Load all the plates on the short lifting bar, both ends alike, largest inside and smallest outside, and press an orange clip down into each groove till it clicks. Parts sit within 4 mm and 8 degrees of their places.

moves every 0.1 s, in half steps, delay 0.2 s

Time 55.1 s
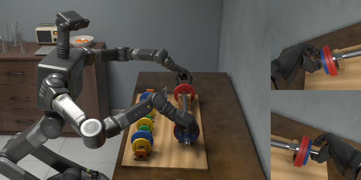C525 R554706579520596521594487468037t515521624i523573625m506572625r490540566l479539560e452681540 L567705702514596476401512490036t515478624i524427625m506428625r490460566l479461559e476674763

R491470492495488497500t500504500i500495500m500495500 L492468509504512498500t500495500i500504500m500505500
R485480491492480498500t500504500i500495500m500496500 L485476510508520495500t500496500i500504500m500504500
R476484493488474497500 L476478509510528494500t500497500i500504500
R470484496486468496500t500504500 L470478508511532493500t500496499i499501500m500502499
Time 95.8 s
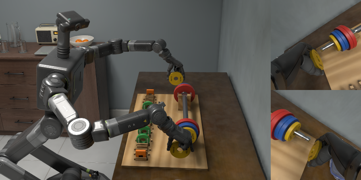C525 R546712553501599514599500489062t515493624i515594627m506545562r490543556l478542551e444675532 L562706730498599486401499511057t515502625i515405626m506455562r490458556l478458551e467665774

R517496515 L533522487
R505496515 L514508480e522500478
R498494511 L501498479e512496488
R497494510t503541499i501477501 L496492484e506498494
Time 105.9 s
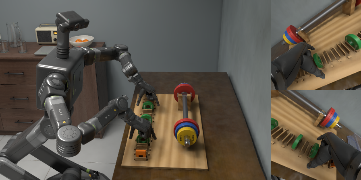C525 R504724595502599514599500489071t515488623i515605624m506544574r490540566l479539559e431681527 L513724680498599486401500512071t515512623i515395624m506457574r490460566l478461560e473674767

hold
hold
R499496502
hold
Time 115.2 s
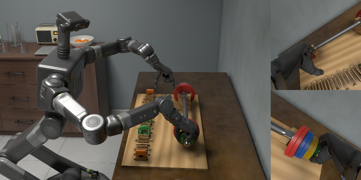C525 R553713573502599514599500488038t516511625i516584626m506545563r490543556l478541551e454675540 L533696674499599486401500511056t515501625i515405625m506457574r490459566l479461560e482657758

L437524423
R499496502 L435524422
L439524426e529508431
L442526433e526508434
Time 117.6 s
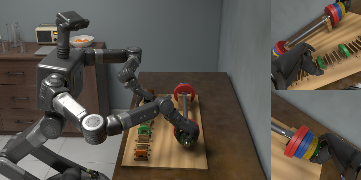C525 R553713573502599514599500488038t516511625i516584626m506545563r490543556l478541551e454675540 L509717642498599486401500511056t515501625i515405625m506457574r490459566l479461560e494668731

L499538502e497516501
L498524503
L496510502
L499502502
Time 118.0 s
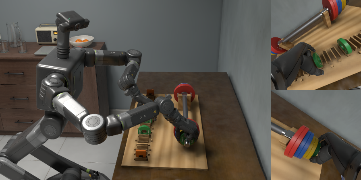C525 R553713573502599514599500488038t516511625i516584626m506545563r490543556l478541551e454675540 L509725642498599486401500511056t515501625i515405625m506457574r490459566l479461560e493672731

hold
hold
R498496503t502525496i501476497 Lt500498500i500503500
Rt500509500i500492500 Lt500493500i500508500
Rt500499500i500501500 Lt500489500i500512500
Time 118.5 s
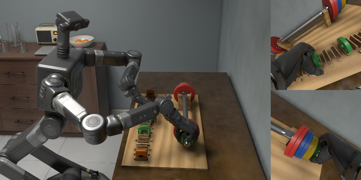C525 R553713573502599514599500488038t516511625i515584626m506545563r490543556l478541551e454675540 L509726642498599486401500511055t515501625i515406625m506457574r490459566l479461560e493672731

Rt500499500i501501500 Lt500490500i500512500
Rt500499500i501502500 Lt500490500i500512500
Rt500498500i500502500 Lt500497500i501505500
Rt500494500i500505500m500500502r500499501l500499501 Lt501484499i502516499m500500498r500500497l500500498
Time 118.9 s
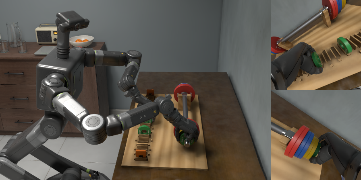C525 R553713573502599514599500488042t515509625i515586626m506545563r490543556l478541551e454675540 L509726642498599486401500511041t515492625i515416625m506457574r490459566l479461560e493672731

R497498501t500489499i500510500m500499506r500499502l500499504 Lt502472496i503527495m500500497
Rt500492500i500507500m500498507r500498506l500499503 Lt502468495i503531494m500500497r500500497l501500497
Ri500503500m500499507r500499504l501499506 Lt502467494i503532493m500500497r500500497
Rm500500505r500498504 Li503532493m500500497r500500497l501499498
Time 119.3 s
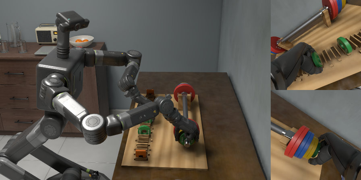C525 R553713573502599514599500488055t515499624i515595626m506544568r490541559l478540554e454675540 L509726642498599486401500511039t515491625i515418626m506457571r490459564l479461557e493672731

R499496502m500501504r500498503l501499504 Lm500500497r500500497l500500498
Rr500499503 Lm500500497r500500497l500500498
R498494503
R498492503r500501502 L499494502m500500497r500499497l500499498
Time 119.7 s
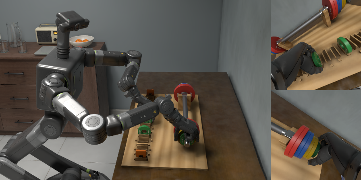C525 R553713573502599514599500488056t515499625i515595626m506544574r490539564l479539559e454675540 L509726642498599486401500511039t515490625i515418626m506456567r490460560l479460554e493672731

R498484499t500501500 L499482502
R498476496 L499468502
R494464490 L499452502m500499498r500499498l500499498
R492458486r500500501 L500442504
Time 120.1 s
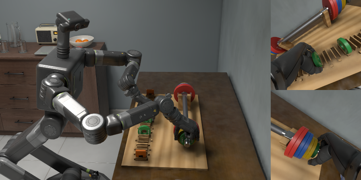C525 R553710572502599514599500488055t515499625i515595626m506544574r490540565l479539559e454674540 L509723642498599486401500511039t515491625i515418626m506456565r490459558l478459553e494671731

R489456487 L506442517
R484460492 L514452534e494470538
R477462503 L525464559e484474562
R470466512 L537470578e472480581
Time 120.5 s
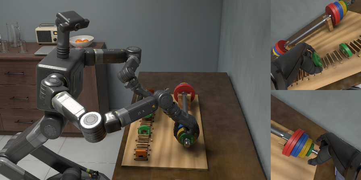C525 R551702569502599514599500488055t515500625i515595626m506544574r490540566l479539559e453671538 L511712646498599486401500511039t515491625i515418626m506455563r490458556l478459551e493665735

R462470521 L544474594e462486591
R455472529 L545478597e456488590
R449480535 L543482596e453490579
R447486543 L546480595e449492577
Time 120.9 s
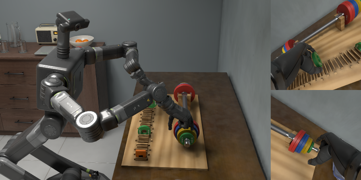C525 R543696573502599514599500488055t515500625i515595626m506544574r490540566l479539559e449669535 L519707664498599486401500511039t515491625i515418626m506455563r490458556l478459551e486661753

R445498549 L546480595e449492565
R446506552 L548482596500500500500e450494561
R449510554 L548482596e453494551
R452516553 L546484595e456496543
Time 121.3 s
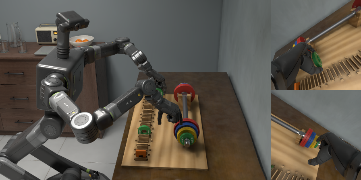C525 R532695583502599514599499488055t515500625i515595626m506544574r490540566l479539559e446669532 L530704685498599486401500511039t515491625i515418626m506455563r490458556l478459551e474660767

R454516554 L549482594e461496535
R451518555 L550484592e467498527
R451522555 L553490590e477500519
R455520552 L558492586t504467494r499499500e487500511
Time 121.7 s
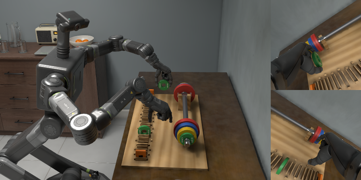C525 R521699595502599514599500488055t515500625i515595626m506544574r490540566l479539559e445671532 L540701705498599486401500511039t515491625i515418626m506455563r490458556l478459551e466659775

R458520552 L564498580e500502500
R459520550 L565504574e509504493
R462520545 L564514561e518506485
R465520535 L559520545
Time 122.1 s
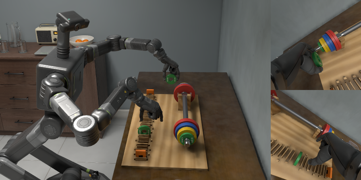C525 R512704606502599514599500488055t515500625i515595626m506544574r490540566l479539559e448674535 L554702723498599486401499511039t517491625i515418625m506455563r489457556l478458551e465659776

R471520529 L556530527
R477520523 L549538511
R487522513 L539534497
R492522505 L526526488t501467494
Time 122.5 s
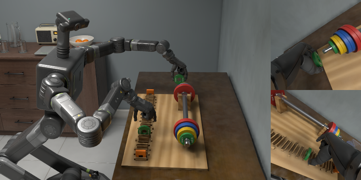C525 R506709613502599514599500488055t515500625i515595626m506544574r490540566l479539559e450677537 L567709730498599486401499511039t517491625i515418625m506455563r489457556l478458551e471662771

R496516500 L511512481
R497510498 L498500480
L496494484
R498500499
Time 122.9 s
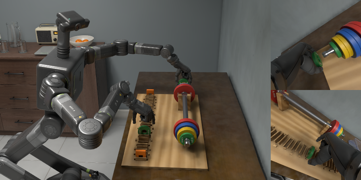C525 R506713614502599514599500488055t515500625i515595626m506544574r490540566l479539559e450680538 L570713727498599486401500511039t516491625i515418625m506455563r489457556l478458551e474664767

L498496496
hold
hold
hold
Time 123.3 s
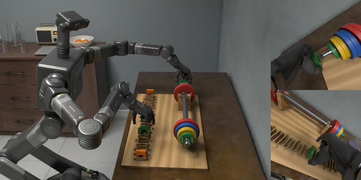C525 R506713614502599514599500488055t515500625i515595626m506544574r490540566l479539559e450680538 L570713726498599486401500511039t516491625i515418625m506455563r489457556l478458551e474664767

hold
hold
R499498497 L498494496
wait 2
L497494498
hold
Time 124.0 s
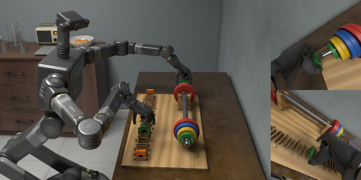C525 R506713614502599514599500488055t515500625i515595626m506544574r490540566l479539559e450680537 L570713726498599486401500511039t516491625i515418625m506455563r489457556l478458551e474664767

R497500498
R497516498501498498500
R497534498
R497546498
R498546499500500500500e491516499
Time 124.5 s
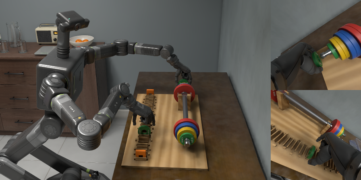C525 R506717614502599514599500489055t515500625i515595626m506544574r490540566l479539559e448682537 L570713726498599486401500511039t516491625i515418625m506455563r489457556l478458551e474664767

R498538499e494510499
R498524499
R497510498
hold
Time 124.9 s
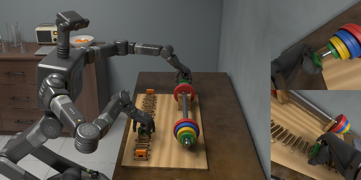C525 R506725613502599514599500489055t515500625i515595626m506544574r490540566l479539559e446684537 L570713726498599486401500511039t516491625i515418625m506455563r489457556l478458551e474664767

R498498499
hold
Rt500501500i500499500
Rt500507500i500493500
Rt500510500i500490500
Rt500510500i500490500
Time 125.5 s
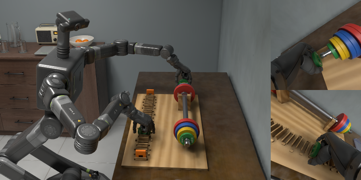C525 R506726613502599514599500489052t516501625i515593626m506544574r490540566l479539559e446685537 L570713726498599486401500511039t516491625i515418625m506455563r489457556l478458551e474664767

Rt499509500i499490500 Lt500467494
Rt500498500i500501500
Rt500509499i501490499m500500499r500501499l500500499
Rt501522497i502478497m500500497r500500497l500500497
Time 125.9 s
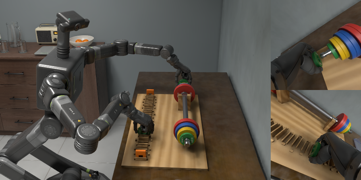C525 R506726613502599514599500489041t515508625i515585626m506544574r490540566l479539559e446685537 L570713726498599486401500511039t514490625i515418625m506455563r489457556l478458551e474664767

Rt502531494i503469494l501500497 Lt503468494
Rt502530495m500500497r500500497 L499494495
Rt502533493i503467493m500500497r500500497l501501498 L499494490
Rm500500497r500500497l501501498 L498494487
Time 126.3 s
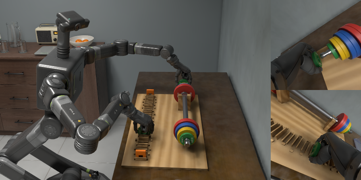C525 R506726613502599514599500489038t516511624i516583625m506544571r490540563l479539556e446685537 L570713726498599486401500511039t514490625i515418625m506455563r489457556l478458551e475664767

R498494499m500500497r500500497l500500498 L497496486
R498480499m500500497r500500497l500500498 L497496486
R498466499 L496496484
R499452497m500500497r500501497l500501498 L495494481
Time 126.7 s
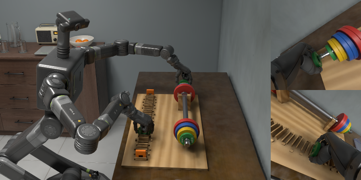C525 R506725613502599514599500489038t515511624i515583625m506544567r490540560l479540554e447684537 L570713723498599486401500511039t514490625i515418625m506455563r489457556l478458551e475664766

R500446493 L495494481t504467494
R505450480 L495494481
R513462463m500501498r499501499l500501499 L496496479
R525476438 L496496479e507494492
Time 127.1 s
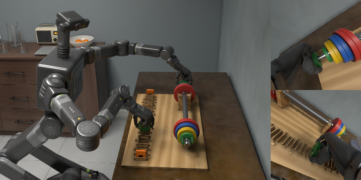C525 R506715612502599514599500489038t515511624i515583625m506544564r490541557l479541552e447680536 L570713719498599486401500511039t515491625i515418625m506455563r489457556l478458551e476664765

R533484417 L495496481e506492494
R537490406r500502499 L495494481
R540494402 L496494479
R541496401 L495496481
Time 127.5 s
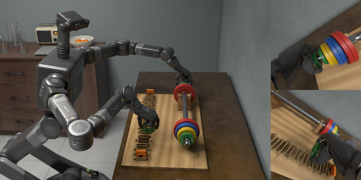C525 R513712596502599514599500489039t515511624i515583625m506545563r490542556l478541551e439676529 L569713715498599486401500511039t516491625i515418625m506455563r489457556l478458551e477663764

R540498402e470486484 L495496481
R540498402e479484488 L495496485
R541498404e488488493 L497496489
R544498407
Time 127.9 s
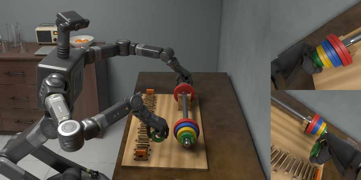C525 R523712575501599514599500489039t515511624i515583625m506545563r490543556l478541551e432673526 L569712711498599486401500511039t516491625i515418625m506455563r489457556l478458551e478663763

R547496414 L498494496
R550498432
R556498449
R562500470
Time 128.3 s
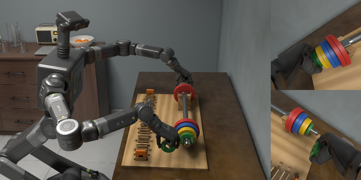C525 R534712556502599515599500489039t515511624i515583625m506545563r490543556l478541551e434672526 L569713711498599486401500511039t515491625i515418625m506455563r489457556l478458551e478663763

R566498483498502499500
R557496499
R542496508
R523496516
